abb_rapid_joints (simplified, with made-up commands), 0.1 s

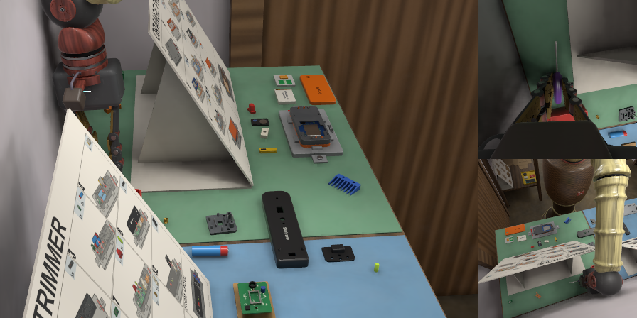R joints 26 63 12 48 0 62 83, 726 -348 824, -8 3 -100, -94 33 9, 17. Torso joints 243. Base. Camera 839 571 1418, -29 -80 -53, -94 33 2
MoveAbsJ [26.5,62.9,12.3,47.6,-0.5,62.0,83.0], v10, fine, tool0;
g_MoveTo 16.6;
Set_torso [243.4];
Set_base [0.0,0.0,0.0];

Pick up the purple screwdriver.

MoveAbsJ [26.3,64.8,11.1,45.7,-0.9,64.5,83.5], v80, fine, tool0;
g_MoveTo 11.9;
Set_base [-0.1,0.0,0.0];
